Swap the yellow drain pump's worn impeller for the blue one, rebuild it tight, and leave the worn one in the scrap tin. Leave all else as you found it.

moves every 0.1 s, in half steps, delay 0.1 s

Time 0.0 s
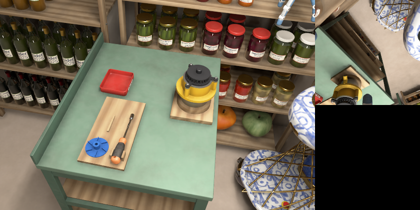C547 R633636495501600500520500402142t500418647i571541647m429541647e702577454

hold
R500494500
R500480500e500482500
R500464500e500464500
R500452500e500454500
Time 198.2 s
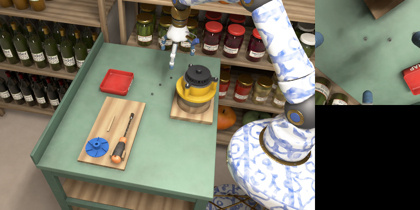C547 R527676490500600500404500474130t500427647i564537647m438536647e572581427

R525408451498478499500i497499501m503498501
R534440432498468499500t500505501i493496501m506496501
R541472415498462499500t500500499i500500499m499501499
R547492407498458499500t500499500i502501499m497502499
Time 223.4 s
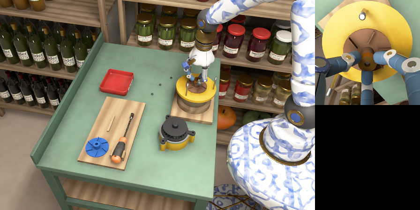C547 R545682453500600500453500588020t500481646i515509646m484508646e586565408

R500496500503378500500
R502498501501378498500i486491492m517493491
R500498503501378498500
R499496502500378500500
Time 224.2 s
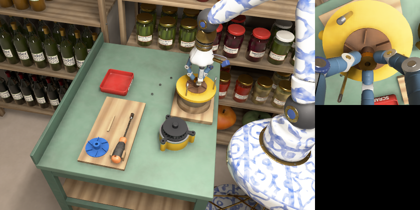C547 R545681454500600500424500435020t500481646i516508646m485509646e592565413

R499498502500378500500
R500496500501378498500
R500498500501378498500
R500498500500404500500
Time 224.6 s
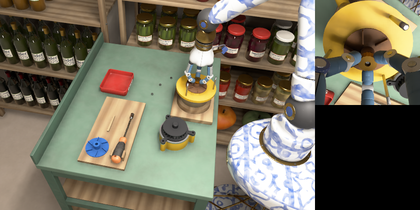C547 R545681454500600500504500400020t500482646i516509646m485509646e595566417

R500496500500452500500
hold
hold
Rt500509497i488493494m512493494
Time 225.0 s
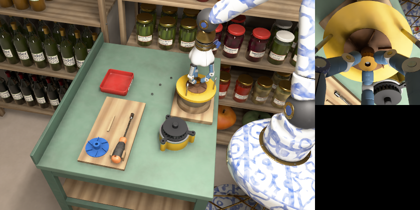C547 R545681454500600500525500403021t500481646i516509647m484509646e596567418

Rt500503499i496498498m504498498
Rt500499500i501500500m499500500
Ri501501500m499501500
Rt500498500i501501500m499501500
Rt500498500i502501500m498501500
R500500500t500496499i503502499m497502499
Rt500498499
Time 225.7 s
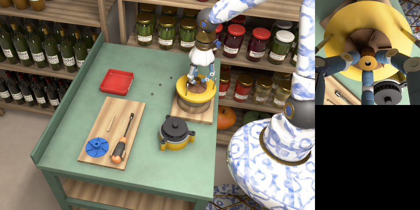C547 R545681454500600500524500403027t500478646i518511647m482511647e596566417

Rt500498500i503501500m497502500
hold
R500500500500508500500t500499501
R500500500499550502500m499500500
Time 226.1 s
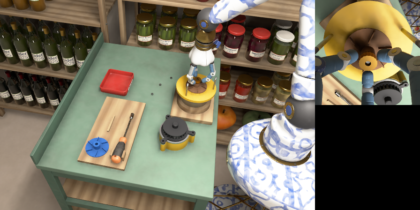C547 R545681454500600500524500403033t500476646i521512647m479513646e596566417

R500500500499594502500
R500500500500616500500t500499500
R500498500500622500500
R500498500500624500500
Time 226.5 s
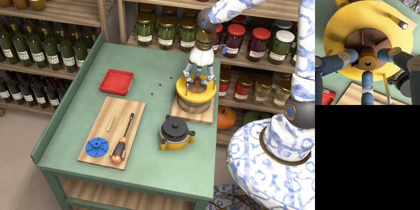C547 R545681454500600500458500409034t500475646i522512647m478512646e593565414

R500500500500622500500
R500500500500622500500
R500500500499622502500
R500500500499622502500
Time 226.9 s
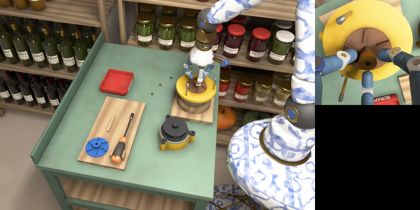C547 R545681454500600500403500477034t500475646i522512647m478512646e589565411

R500500500500622500500
R500498500500622500500e492500491
R500498500499622502500
R500500500499622502500
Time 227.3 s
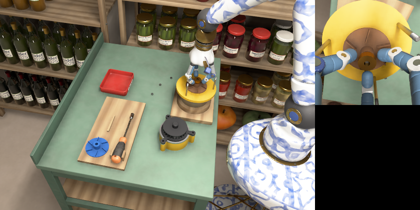C547 R545681454500600500421500561034t500475646i522512647m478512646e587565409

R500500500500622500500
R500500500500622500500
R500500500499622502500
R500500500499622502500
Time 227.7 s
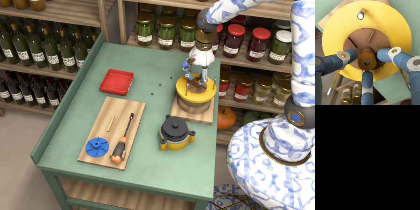C547 R545681454500600500498500600034t500475646i522512647m478512646e584565406

R500500500500622500500
R500498500500622500500
R500498500500622500500
R500500500500622500500
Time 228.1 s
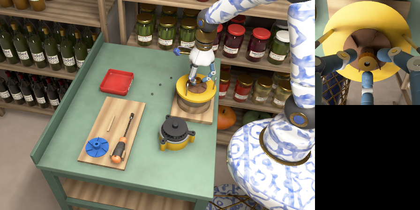C547 R545681454500600500577500564034t500475646i522512647m478512646e581565403

R500500500500622500500
R500500500499622502500e491500492
R501500498499614502500
R501500498500574500500
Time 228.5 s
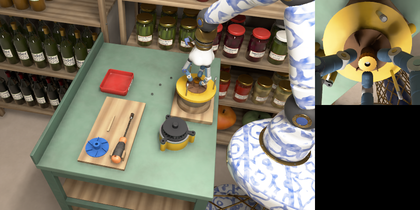C547 R545681454499600500598500481034t500475646i522512647m478512646e578565402

hold
R500500500500504500500
hold
Rt500502500i497499500m502499500
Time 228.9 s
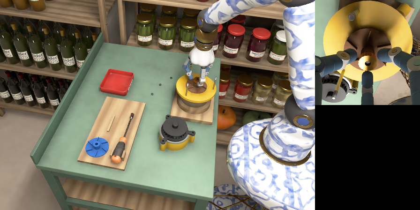C547 R545681454500600500591500459034t500475646i522512647m478512646e578565401

Rt500505500i495498500m504498500
hold
Rt500505500i495497500m504498500
Rt500505500i496497500m504498500
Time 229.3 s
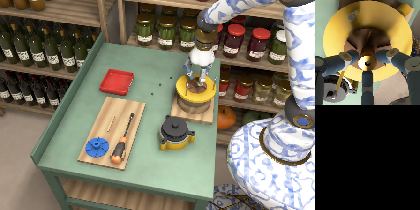C547 R545681454500600500591500460026t500479646i518510647m482511646e578565401

Rt500502500i498499500m504498500
Rt500502499i497498498m502498499
Rt500507497i490494495m508495496
Rt500510496i487492493m512493494
Rm511494494
R500500500500492500500t500509496i488493494
R500500500501450498500
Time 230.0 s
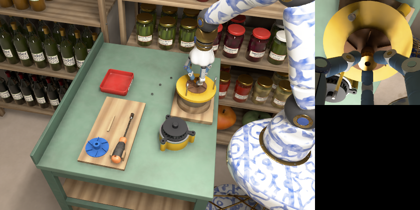C547 R545681454500600500592500460021t500481647i516509647m484509646e578565401

R500498500501406498500
R500498500500384500500i488492493m512495494
R500498500500378500500t500510495i486490492m514494493
R500498500500376500500t500511494i485489491m515493492
